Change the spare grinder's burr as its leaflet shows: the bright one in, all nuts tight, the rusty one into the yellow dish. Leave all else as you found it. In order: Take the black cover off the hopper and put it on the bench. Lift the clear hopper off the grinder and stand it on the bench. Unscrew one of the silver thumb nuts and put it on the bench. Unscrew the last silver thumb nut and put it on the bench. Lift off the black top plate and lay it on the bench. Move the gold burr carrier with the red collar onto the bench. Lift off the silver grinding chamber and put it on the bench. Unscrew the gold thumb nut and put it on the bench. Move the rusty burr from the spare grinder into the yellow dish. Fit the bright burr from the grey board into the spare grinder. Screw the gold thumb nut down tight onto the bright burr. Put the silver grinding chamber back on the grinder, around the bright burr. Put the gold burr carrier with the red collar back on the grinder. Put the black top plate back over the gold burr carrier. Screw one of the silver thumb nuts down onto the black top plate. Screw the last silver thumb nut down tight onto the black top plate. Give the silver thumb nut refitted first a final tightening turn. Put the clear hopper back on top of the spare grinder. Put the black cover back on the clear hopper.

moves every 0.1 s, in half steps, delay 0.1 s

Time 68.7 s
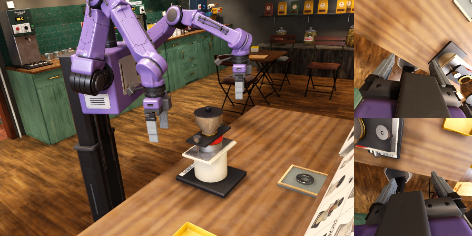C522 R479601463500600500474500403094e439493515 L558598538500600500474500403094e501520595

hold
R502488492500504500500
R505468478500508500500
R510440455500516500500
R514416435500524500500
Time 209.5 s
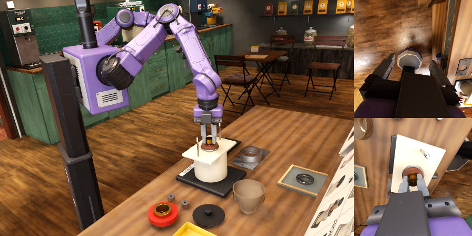C522 R520620481500600500401500512023e493518545 L514598646500600500552500415094e433520644

R500500500500362500500
R500500500500362500500e493486487
R500500500500362500500
R500500500500364500500e492486485
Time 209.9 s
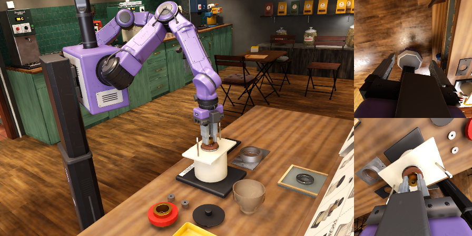C522 R520620481500600500420500440023e492516543 L514598646500600500552500415094e433520644

R500500500500364500500
R500500500500364500500e491484482
R500500500500362500500
R500500500500362500500e491480477
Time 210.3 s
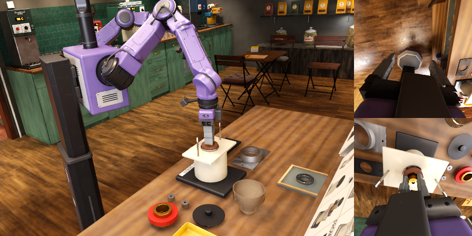C522 R520620481500600500483500402023e491513540 L514598646500600500552500415094e433520644

R500500500500362500500
R500500500500362500500e489480474
R498500499500364500500
R498500499500364500500e485478468
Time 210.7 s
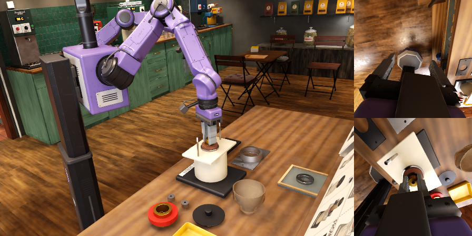C522 R520620482500600500556500417023e489510536 L514598646500600500552500415094e433520644

R498500499500364500500
R500500500500362500500e482476461
R500500500500362500500
R500500500500386500500
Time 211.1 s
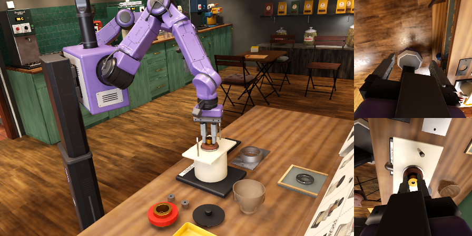C522 R520620482500600500598500478023e487506531 L514598647500600500552500415094e433520644

R500500500502426501500
R500500500502488501514e499500497
R500500500502554501500
R500500500500606500500e518520539
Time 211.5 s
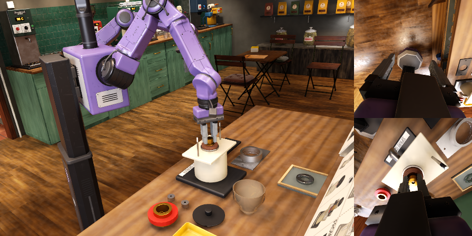C522 R520620482500600500597500526029e484503526 L514598646500600500552500415094e433520644

R500500500500634500500
R500500500500644500500e522528545
R500500500500646500500
R500500500500646500500e519528542
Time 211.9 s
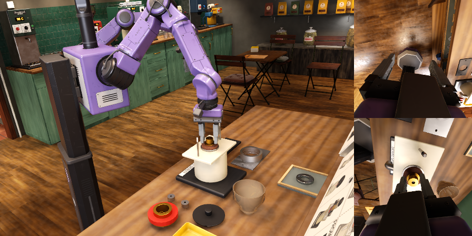C522 R520620481500600500593500463037e487507532 L514598646500600500552500415094e433520644

R500500500500646500500
R500500500500646500500e515526532
R500500500500646500500
R500500500500646500500e511524526
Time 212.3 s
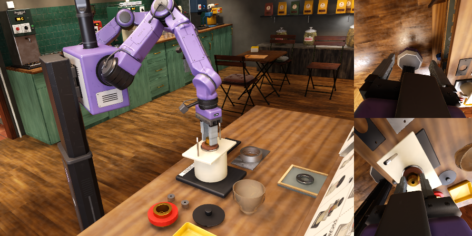C522 R520620481500600500537500407037e490511538 L514598646500600500552500415094e433520644

R500498500500646500500
R500500500500646500500e510520523
R500500500500646500500
R500500500500646500500e509520518
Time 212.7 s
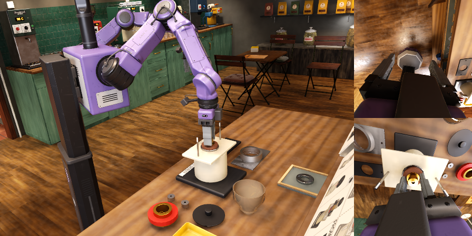C522 R520620481500600500458500409037e491514542 L514598646500600500552500415094e433520644

R500500500500646500500
R500500500500646500500e507518517
R500500500501648498500
R498500499500648500500e506514514
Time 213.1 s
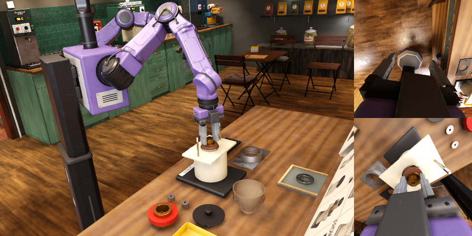C522 R520620481500600500405500468037e493517545 L514598646500600500552500415094e433520644

R499500502500646500500
R500500500500646500500e505514512
R500498500500646500500
R500498500500646500500e503512511
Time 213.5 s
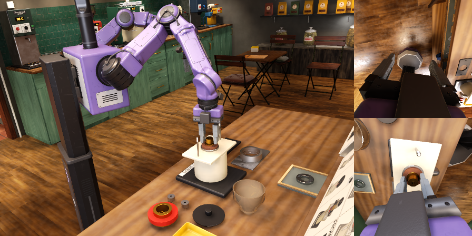C522 R520620482500600500412500547037e493519546 L514598646500600500552500415094e433520644

R500498500500646500500
R500500500500646500500e504510509
R500500500500648500500
R498500499500648500500e504510509
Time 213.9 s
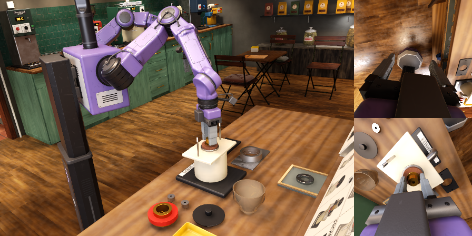C522 R520620481500600500473500596037e494521548 L514598646500600500552500415094e433520644

R500500500500646500500
R500500500500622500500
R500500500500578500500
R500500500500538500500
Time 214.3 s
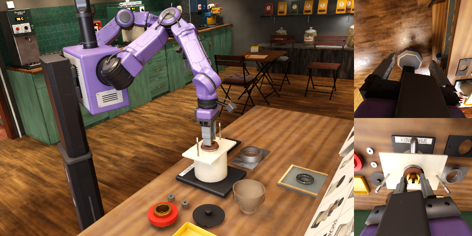C522 R520620481500600500550500587037e494522548 L514598646500600500552500415094e433520644

hold
R499500502500504500463
hold
hold
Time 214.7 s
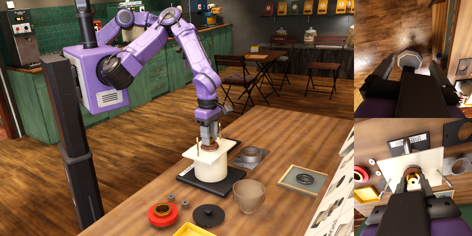C522 R520620481500600500564500577025e494522548 L514598646500600500552500415094e433520644

hold
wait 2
R500500500500454500500e501504503
R500500500500408500500
R500500500500372500500e500500500
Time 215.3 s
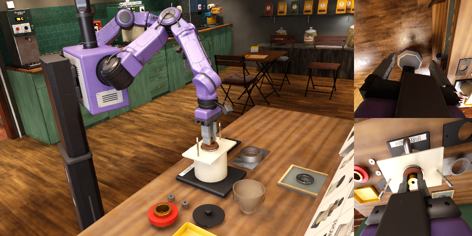C522 R520620481500600500561500579024e494522548 L514598646500600500552500415094e433520644

R498500499500360500500
R498500499500356500500e499494497
R498500499500354500500
R498500499500354500500e497492496
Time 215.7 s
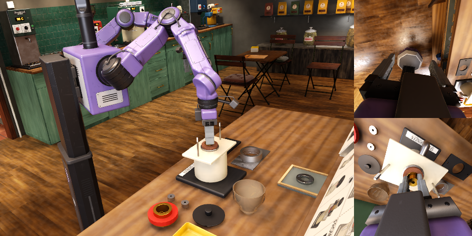C522 R520620482500600500492500600024e494521548 L514598646500600500552500415094e433520644

R498500499500352500500
R498500499500352500500e496492495
R500500500500354500500
R500500500500354500500e497492494
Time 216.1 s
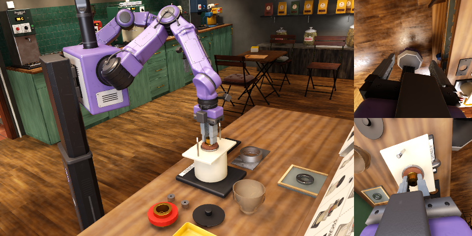C522 R520620481500600500422500562024e494520547 L514598647500600500552500415094e433520644

R500500500500354500500
R500500500500352500500e496488491
R500500500500352500500
R500500500500352500500e495486488
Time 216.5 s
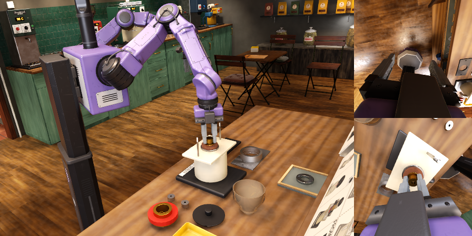C522 R520620481500600500401500486023e493518545 L514598646500600500552500415094e433520644

R500500500500354500500
R500500500500354500500e494486486
R500500500500354500500
R500500500500352500500e491482482
